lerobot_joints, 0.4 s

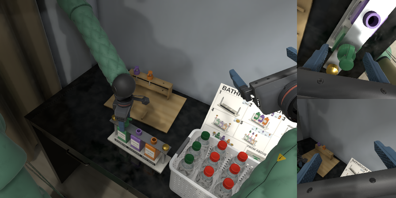R joints 1 36 40 126 -84 78 -55, 582 -511 630, 71 67 -21, 68 -59 43, 110. L joints 78 12 -119 105 68 -64 -139, 543 -122 146, 0 0 -100, -87 -49 0, 73. Torso joints 910. Base. Camera 129 -574 896, 55 44 -71, 66 -75 5
{"right_j1.pos": 1.1, "right_j2.pos": 35.5, "right_j3.pos": 40.2, "right_j4.pos": 126.3, "right_j5.pos": -83.9, "right_j6.pos": 78.0, "right_j7.pos": -55.3, "right_grip.pos": 100, "left_j1.pos": 77.9, "left_j2.pos": 11.7, "left_j3.pos": -119.4, "left_j4.pos": 105.0, "left_j5.pos": 67.7, "left_j6.pos": -63.6, "left_j7.pos": -138.9, "left_grip.pos": 66, "t1.pos": 910.0, "forward.pos": 0.0, "left.pos": 0.0, "turn_left.pos": 0.0}

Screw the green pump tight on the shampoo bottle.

{"right_j1.pos": 1.1, "right_j2.pos": 35.5, "right_j3.pos": 40.2, "right_j4.pos": 126.3, "right_j5.pos": -83.9, "right_j6.pos": 77.9, "right_j7.pos": -55.4, "right_grip.pos": 100, "left_j1.pos": 73.1, "left_j2.pos": 14.3, "left_j3.pos": -112.7, "left_j4.pos": 105.8, "left_j5.pos": 64.8, "left_j6.pos": -70.4, "left_j7.pos": -94.2, "left_grip.pos": 66, "t1.pos": 910.5, "forward.pos": 0.0, "left.pos": 0.0, "turn_left.pos": 0.0}
